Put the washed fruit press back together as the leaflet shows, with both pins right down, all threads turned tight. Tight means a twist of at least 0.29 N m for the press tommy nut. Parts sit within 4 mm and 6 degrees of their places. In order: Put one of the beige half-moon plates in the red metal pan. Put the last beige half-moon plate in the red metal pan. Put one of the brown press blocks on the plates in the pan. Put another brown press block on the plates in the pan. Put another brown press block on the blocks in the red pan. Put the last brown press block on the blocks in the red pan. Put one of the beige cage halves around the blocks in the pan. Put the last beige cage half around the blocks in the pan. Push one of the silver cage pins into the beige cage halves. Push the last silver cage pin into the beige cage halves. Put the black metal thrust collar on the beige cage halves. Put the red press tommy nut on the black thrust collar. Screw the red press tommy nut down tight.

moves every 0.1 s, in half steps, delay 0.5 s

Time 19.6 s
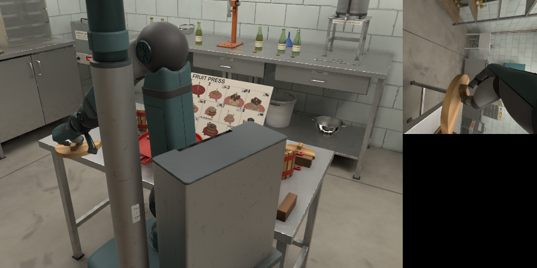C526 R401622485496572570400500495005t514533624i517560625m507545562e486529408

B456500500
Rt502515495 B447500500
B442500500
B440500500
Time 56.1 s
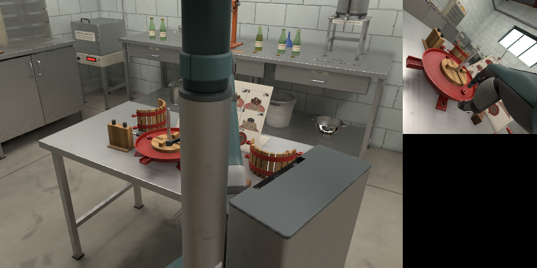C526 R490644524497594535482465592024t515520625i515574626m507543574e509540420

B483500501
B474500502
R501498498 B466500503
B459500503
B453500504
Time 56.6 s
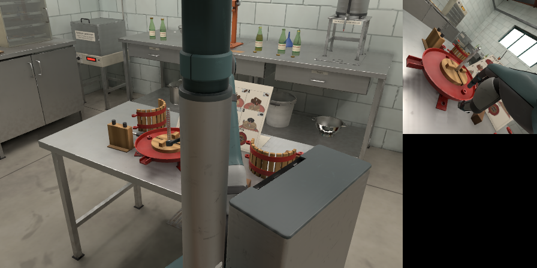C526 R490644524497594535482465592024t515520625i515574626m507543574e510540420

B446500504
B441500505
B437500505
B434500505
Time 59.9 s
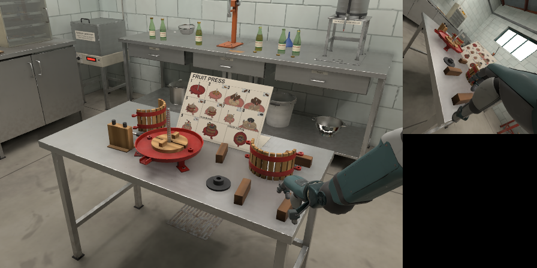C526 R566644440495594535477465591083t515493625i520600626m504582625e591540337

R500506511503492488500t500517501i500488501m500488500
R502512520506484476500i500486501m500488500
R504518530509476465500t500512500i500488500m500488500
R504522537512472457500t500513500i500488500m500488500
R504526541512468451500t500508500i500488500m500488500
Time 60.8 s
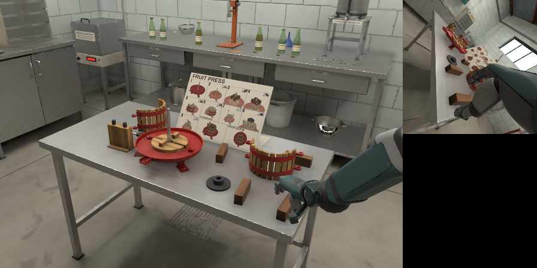C526 R567646444507592539461467586072t515505624i521591625m504593625e590543340

R503518528509478465500t500499500i500499500m500499500
R503512519506484476500t501506500i500495500m500497500
R502508512504490485500t500501500i500499500m500499500
R501504507i500501500m500499500
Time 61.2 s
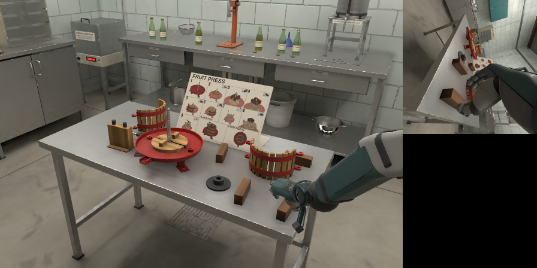C526 R569652454530580552431481570050t515514624i521578625m504579625e588549349

R501502503502498496500i500502500
Rt500499500
hold
R500500500
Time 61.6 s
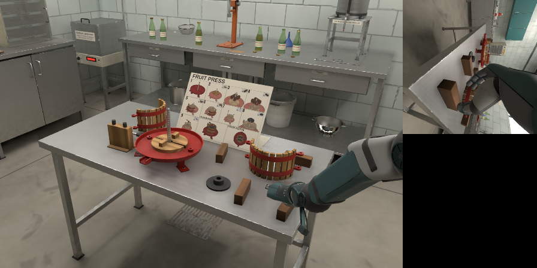C526 R570655461540567563417497556047t515516624i521577626m504579625e587554354

hold
hold
R500514500
R500530500
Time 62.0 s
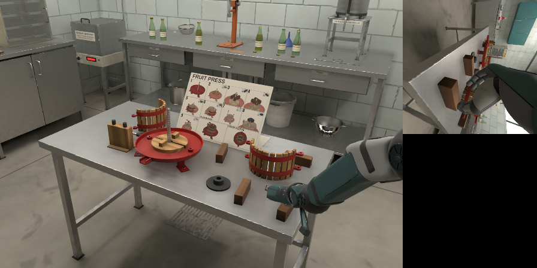C526 R570656462541564565416500554046t515517624i521577626m504578625e587555355

R502540501
R502538501
R500528500
R499516502
R500508500
hold
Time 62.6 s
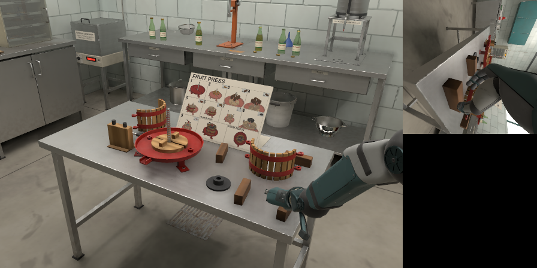C526 R570660462541564565416500554046t515517624i521577626m504578625e587557357

hold
R498502499
hold
R500500500
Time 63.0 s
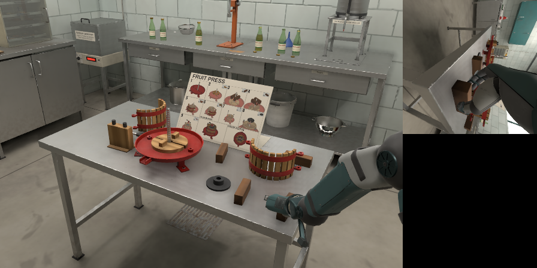C526 R571666462541564565416500554046t515517624i521577626m504578625e586561360

hold
hold
Rt500505500i500495500m500495500
hold
Ri500494500m500495500
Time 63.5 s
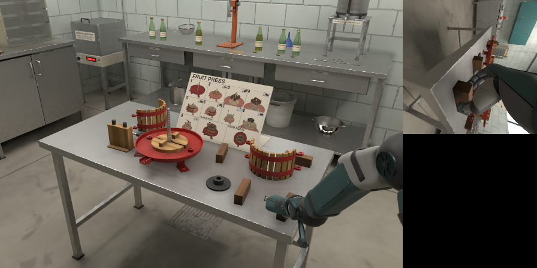C526 R570666462541564565416500554046t515517624i521577626m504578625e586561360

Rt500504500i500494500m500495500
Rt500504500i500494500m500495500
Ri500494500m500495500
Rt500504500i500494500m500495500
Rt500504500i500497500m500495500
Rt500499500i500500499m500495500
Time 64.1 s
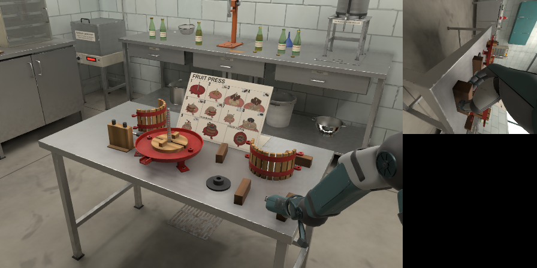C526 R570666462541564565416500554037t515521624i521573626m504573625e586561360

Rt500506498i500495498m500499499
Rt501516496i499488497m500496498
Rt502527492i499483495m500494497
R500498500t502527492i499483495m500492497
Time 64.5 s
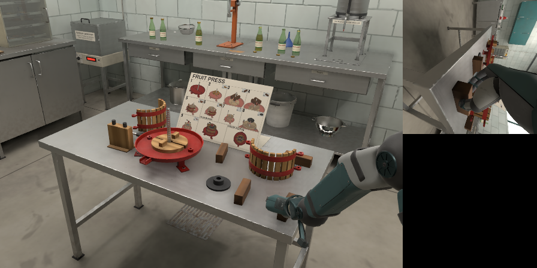C526 R570666462541564565416500554028t515524625i521566626m504567625e586561360

R500488500i499482494
R500474500
R500458500
R500444500
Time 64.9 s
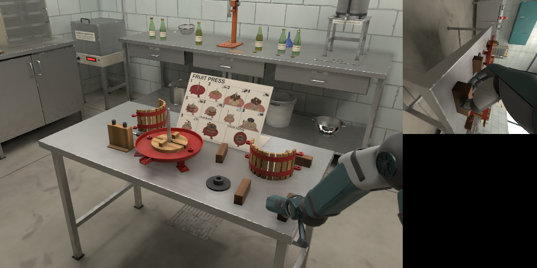C526 R570666462541564565416500554026t515525624i521564625m504566625e586561360

R500428500
R502418501
R502420501
R502426501
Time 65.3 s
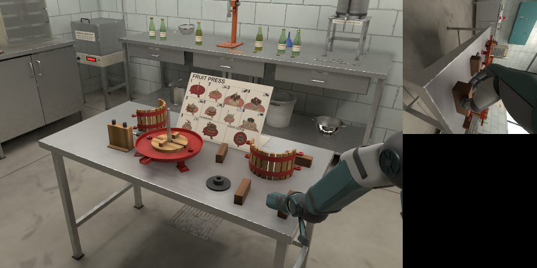C526 R570663462541564565416500554024t515525624i520564625m504565625e586559359

R500438500
R500452500
R502474501
R502492501
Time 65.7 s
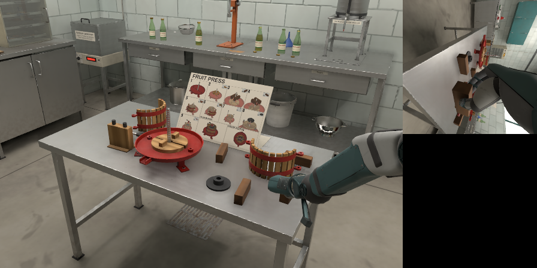C526 R570647462541564565416500554024t515525624i520564625m504565625e588552352

hold
hold
hold
B504500501
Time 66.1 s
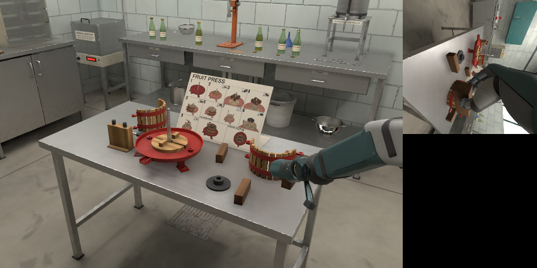C526 R570634462541564565416500554024t515525624i520564625m504565625e589546345

B512500503
B522500506
B530500509
R499500502 B537500511
B544501513
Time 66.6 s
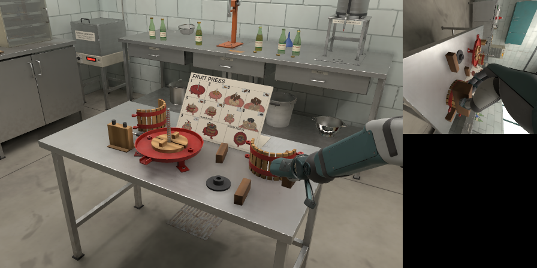C526 R570634462541564565416500554024t515525624i520564625m504565625e589546345

B551501515
B557501515
B561501515
B565501517
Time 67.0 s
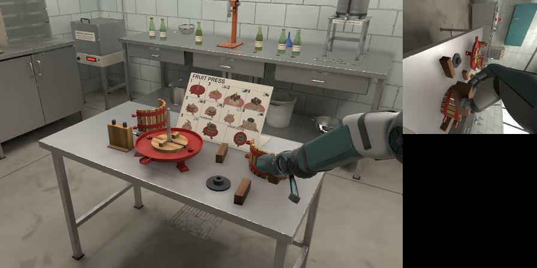C526 R559634468540564565415500552024t515525624i520564625m504565625e582546350

B567501518
B568501519
B569501519
B569501519
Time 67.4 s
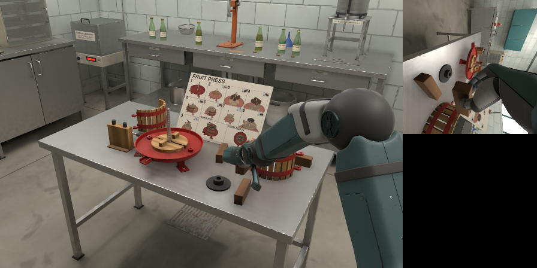C526 R533634481537564567412500548024t515525624i520564625m504565625e563546363

B566501519
B563501518
B560501516
B555501515
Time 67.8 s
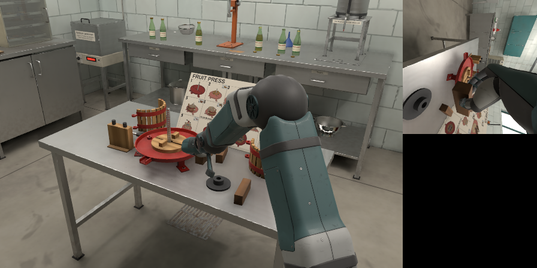C526 R500634496533564569410500543024t515525624i520564625m504565625e536546380

B548501513
B541501511
B535501509
B527500506
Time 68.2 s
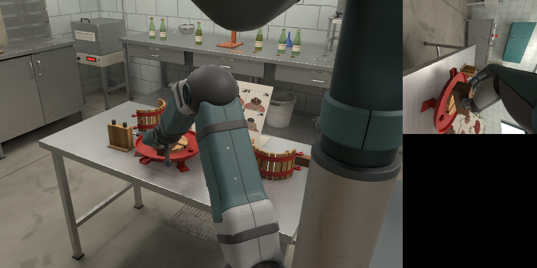C526 R466634509529564571407500538024t515525624i520564625m504565625e509546395

B518500503
B509500503
hold
hold
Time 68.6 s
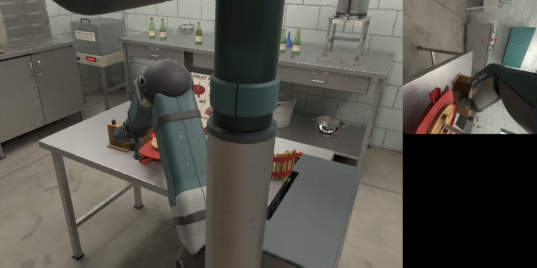C526 R442634516526564572406500534024t515525624i520564625m504565625e488546405

hold
hold
R509500519500502500500
R521500542500506500500
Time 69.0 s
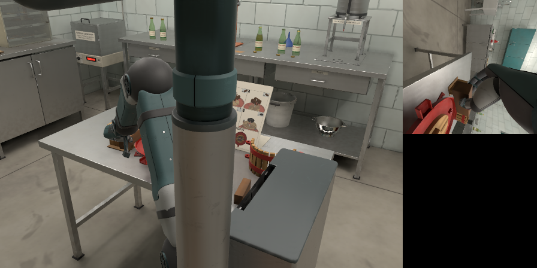C526 R434634519525564572406500533024t515525624i520564625m504565625e480546409

R530502561500508500500
R536502574502510501500
R542504584502512501500
R546506590502512501500
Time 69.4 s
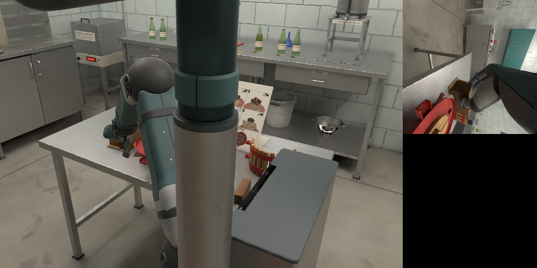C526 R434634519525564572406500533024t515525624i520564625m504565625e480546409

R546508590502512501500
R547510583502510501500
R542516568502508501500
R535520550502506501500
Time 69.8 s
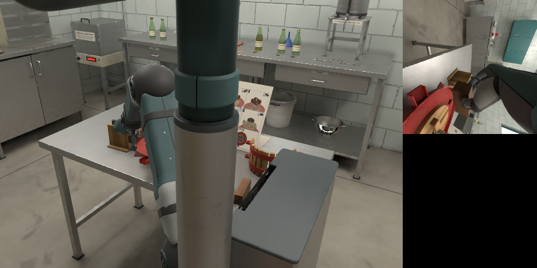C526 R441635533530564570408500540024t515525624i520564625m504565625e480551416

R527520529502504501500
R517516512502502501500
R509510504
hold
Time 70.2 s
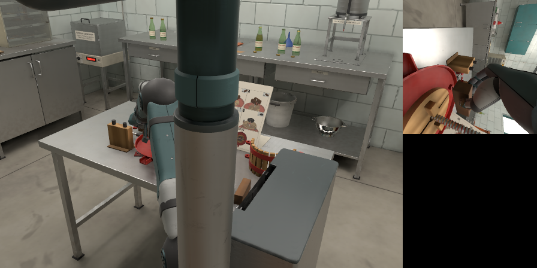C526 R452637552536564568412499548024t515525624i520564625m504565625e482562427

R502502501500500500500
hold
hold
hold
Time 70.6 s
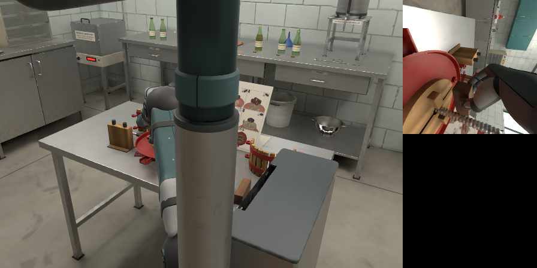C526 R457641557538564567414498550024t515525624i520564625m504565625e483568432

hold
hold
R503500499
hold
R502498501
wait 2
R503510499
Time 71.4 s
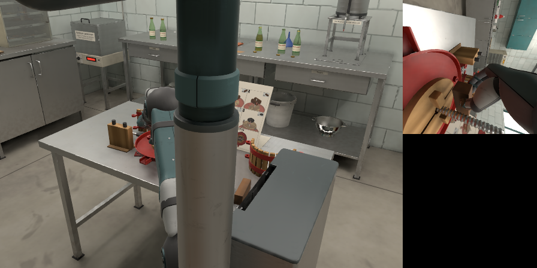C526 R457642558538564567414499551024t515525624i520564625m504565625e483569433

R505522498
R508530497500500500500
R508532497
R505524498500500500500
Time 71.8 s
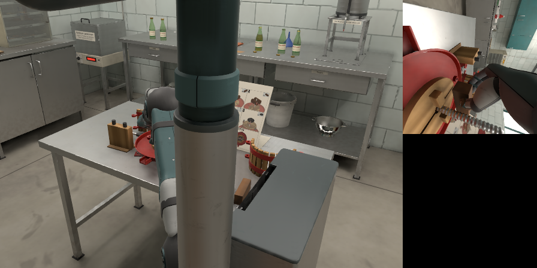C526 R457642558538564567414499551024t515525624i520564625m504565625e483569433

R503514499
R501506498
R501502498
hold
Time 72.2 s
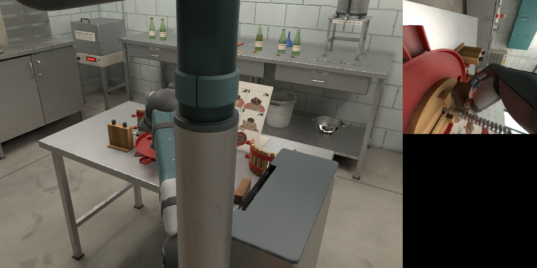C526 R459647557539564567414499551024t515525624i520564625m504565625e484570433

hold
hold
R500502500t501513497i500490497m500496499
Rt499500500i500499500m500499500
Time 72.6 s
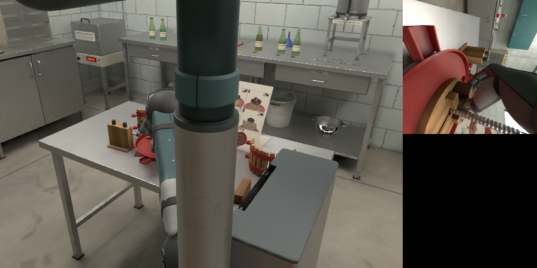C526 R459650557539564566414499551024t515526624i520564625m504565625e484571434

Rt500498500i500502500m500502500
Rt500496500i500504500m500504500
Rt501491500i500513500m500511500
Rt502490500i500514500m500511500
Rt502490500i500509500m500507500
Rt503493500i500502500
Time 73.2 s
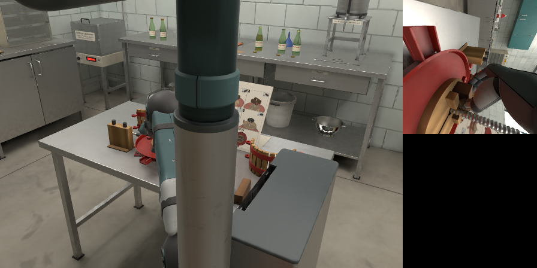C526 R459650557539564567414499551026t514525624i521565626m504566625e484571434

hold
hold
R500496500t503499500
R500486500t503500500i501500500
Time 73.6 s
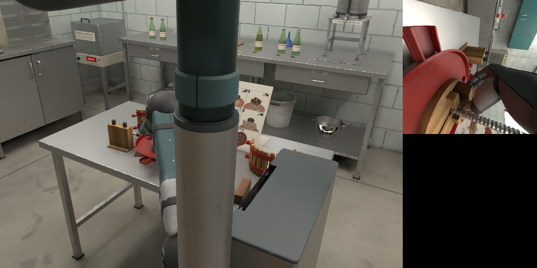C526 R459650557539564567414499551043t513517624i521575626m504575626e484571434

R500478500t502502500
R501472498t499504500
R498470495t499504500
R497466492
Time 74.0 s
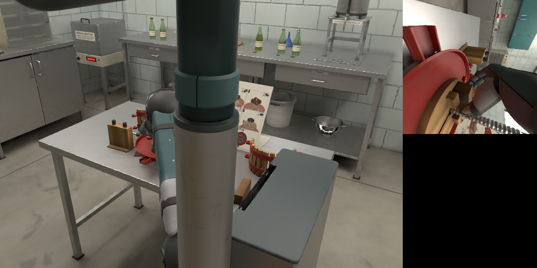C526 R459650557539564567414499551050t514512624i520578626m504577625e484571434

R494458484500498500500t499502500
R493446475
R503434467498502506500
R524426460496510514500
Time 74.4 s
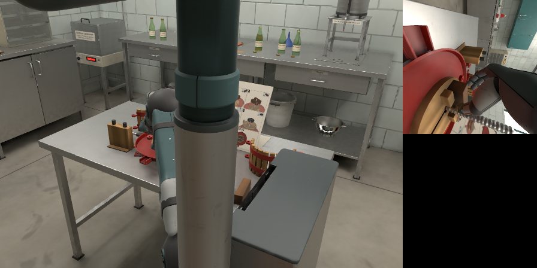C526 R459646557539564566414499551049t517513624i521577626m504577625e484569433

R549428458494520524500
R572438459491530531500
R587450464489536536500
R597458468490540539500
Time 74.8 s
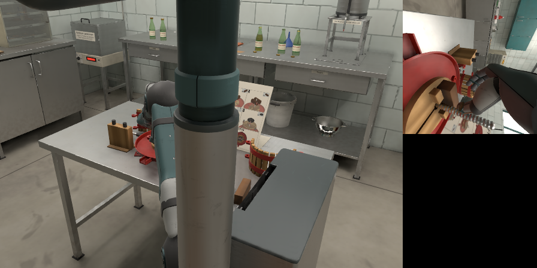C526 R458636553538564567414499550047t515516624i521577626m504577625e484563428

R601462467492542540500
R603464468493544541500
R605466469495544541500
R605466469495544541500
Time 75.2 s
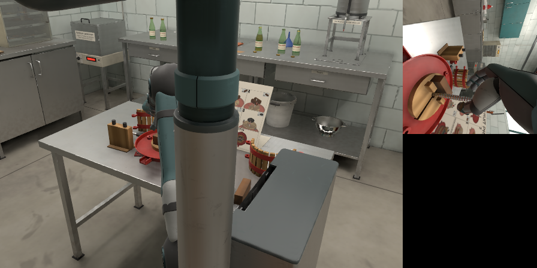C526 R467621544536572559423487562046t515516624i521577626m504577625e490550418

R600468469497542538500
R592472472500540535500
R578476477500534530500
R563482481499526523500
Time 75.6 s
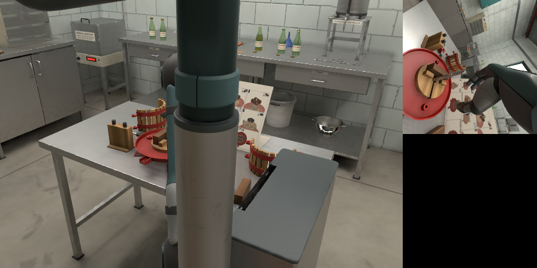C526 R488613536527586544453472583046t515516624i521577626m504577625e498542408

R543488486501518513500
R522496494
R507498499500502500500
R502500501
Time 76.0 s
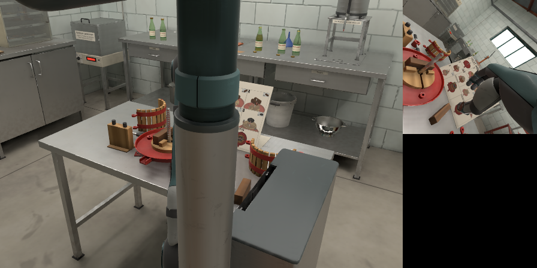C526 R508607529513592536491465593046t515516624i521577626m504577625e503538400

hold
B501500500
B506500500
B513500500
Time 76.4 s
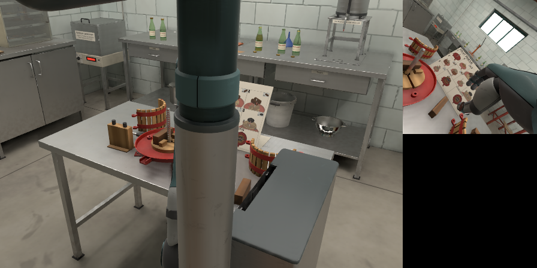C526 R517604526506593535508464593046t515516624i521577626m504577625e505536397

B519500501
B525500502
B531500502
B537500503
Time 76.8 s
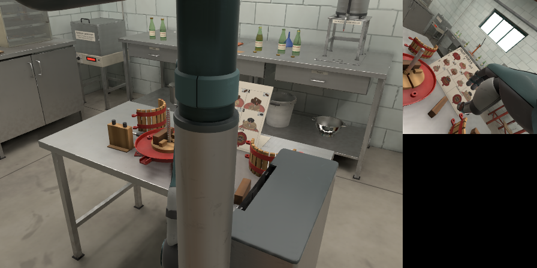C526 R517604526506593535508464593046t515516624i521577626m504577625e505536397

B543500503
B548500503
B552500504
B556500504
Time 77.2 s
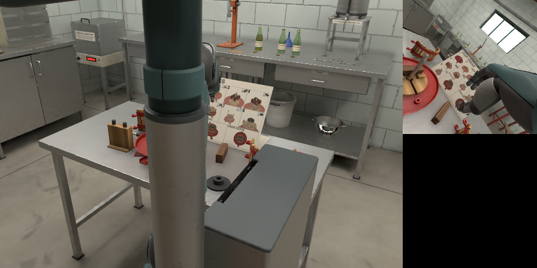C526 R509604530506593535508464593046t515516624i521577626m504577625e498536401

B560500504
B564500505
B567501505
B569501505
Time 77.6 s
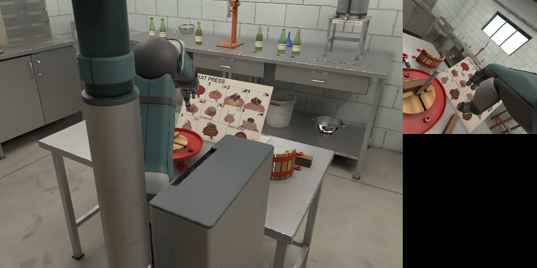C526 R490604540506593535507464593046t515516624i521577626m504577625e482536410

B571500503
B572500503
B572500505
B571501506
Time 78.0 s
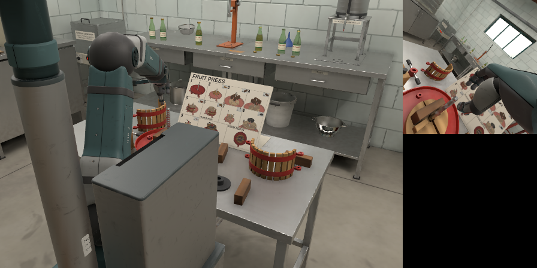C526 R464604553506593535506464593046t515516624i521577626m504577625e458536423

B570501505
B570500503
B569500503
B566500505
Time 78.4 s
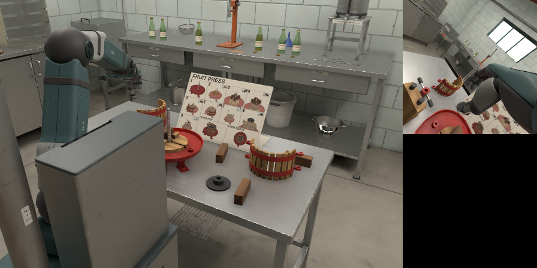C526 R434604568505593535505465593046t515516624i521577626m504577625e430536437

B562500505
B559500504
B555500504
B551500504
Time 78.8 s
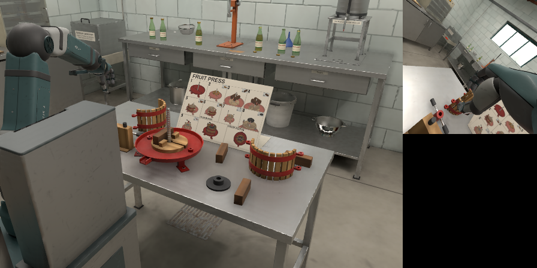C526 R404604582505593535503464593046t515516624i521577626m504577625e402536451

B546500504
B541500503
B535500502
B529500502
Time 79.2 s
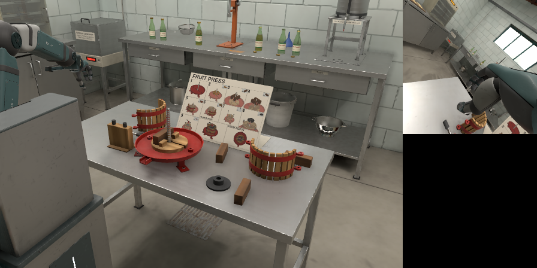C526 R377604594504593535502465593046t515516624i521577626m504577625e376536463

B523500502
B517500501
B510500501
B504500499
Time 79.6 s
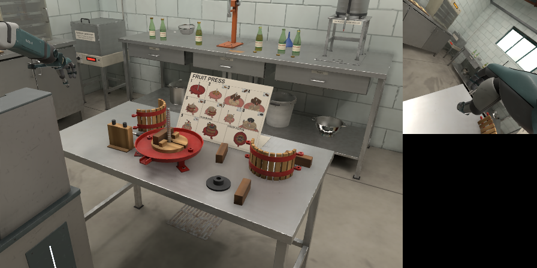C526 R357604602504593535501465593046t515516624i521577626m504577625e357536472

B500500493
B500500482
B500500469
R500500500 B500500457
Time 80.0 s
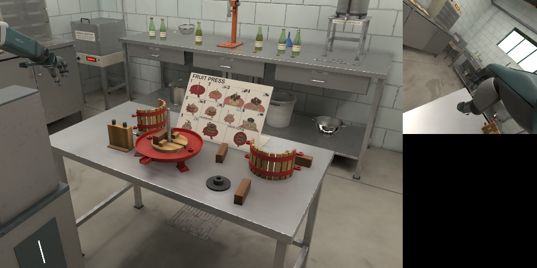C526 R348604606504593535501465593046t515516624i521577626m504577625e347536477

R503500499 B500500447
B500500439
B500500433
R502500501 B500500428
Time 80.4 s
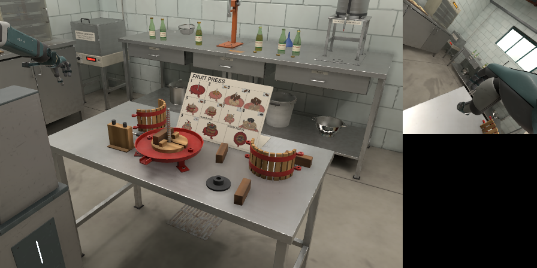C526 R354604606505593535504464593046t515516624i521577626m504577625e347536477

B500500425
B500500424
B500500426
B500500430
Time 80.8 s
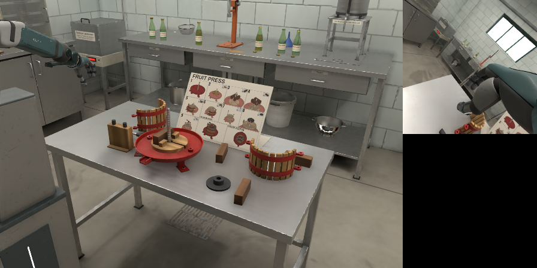C526 R383604604511593534520464591046t515516624i521577626m504577625e354536478

B500500436
B500500443
B500500453
R498500499 B500500463
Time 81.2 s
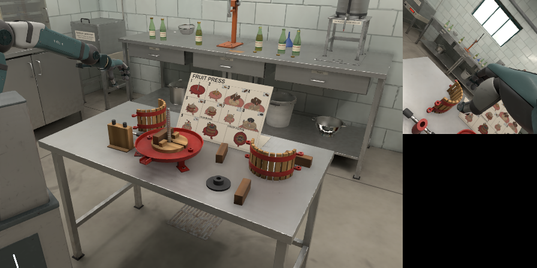C526 R421604594518593530540465584046t515516624i521577626m504577625e363536479

B500500475
B500500488
R499500502
hold
